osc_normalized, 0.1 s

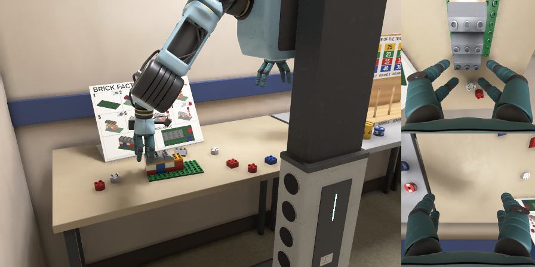R 367 -186 257, 0 0 -100, 0 100 0, 112, tips 19 -66 131, 19 66 131, -19 66 131, -19 -66 131. L 294 391 78, 3 9 -100, -99 12 -2, 63, tips 18 39 131, 19 -40 131, -19 -26 129, -19 26 129. Base. Camera -668 616 510, 85 -39 -35, -42 -91 -2

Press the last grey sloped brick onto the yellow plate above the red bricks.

[0.000, 0.000, 0.000, 0.000, 0.000, 0.000, -1.00, 0.000, 0.000, 0.000, 0.000, 0.000, 0.000, 0.000, 0.000, 0.000, 0.000, 0.000, 0.000, 0.005, -0.018, 0.060, 0.000, 0.000, 0.020, -0.04, 0.000, 0.000, 0.000, 0.000, 0.000, 0.000, 0.000, -0.010, -0.001, 0.000, 0.011, -0.001, 0.000, 0.000, 0.000]
